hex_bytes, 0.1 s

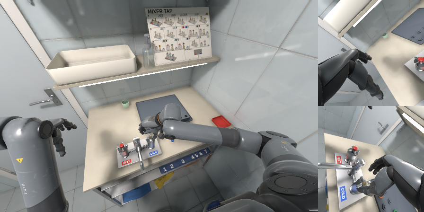R -54 531 354, -3 100 2, -90 -4 44, 52, tips 17 13 124, 27 81 125, 6 81 125, -13 40 67. L -368 410 249, 0 100 0, 26 0 -96, 96, tips 17 13 122, 29 -106 123, 6 -107 125, -18 -107 121. Base. Camera 682, 0 68 73, 100 0 0

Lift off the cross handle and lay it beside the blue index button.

8007FE82D80880C802745800800800800800800800800800800800800800800800800800800000800800800800800800800800800800800800800800800
